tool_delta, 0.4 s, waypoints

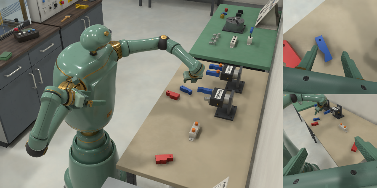R -215 845 1181, 72 43 55, 64 -10 -76, 110. L 291 1137 1767, -6 80 60, 99 -2 13, 55. Base. Camera 1240, -1 57 82, 100 1 0

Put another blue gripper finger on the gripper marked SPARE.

R500500500 L502484526531500462503 B500500500
